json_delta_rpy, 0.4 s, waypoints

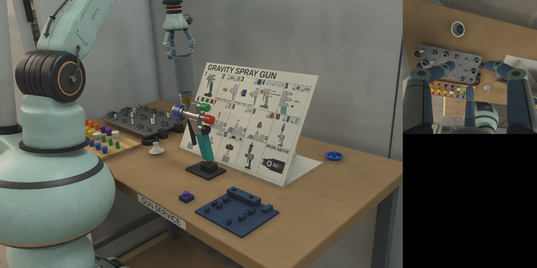R 551 234 1052, -1 0 -100, -33 -95 0, 64, tips 0 -40 147, 34 20 147, -35 20 147. Base. Camera -367 -908 1268, 62 70 -35, 73 -68 -7

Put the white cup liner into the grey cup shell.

{"arm": {"position": {"x": 42.1, "y": 47.0, "z": -94.8}, "rotation": {"roll": 0.1, "pitch": -0.3, "yaw": 29.3}, "thumb": {"thumb_x": 0.0, "thumb_y": -0.1, "thumb_z": 0.0}, "index": {"index_x": 0.5, "index_y": -0.5, "index_z": -0.2}, "middle": {"middle_x": 0.2, "middle_y": 0.2, "middle_z": 0.2}}}
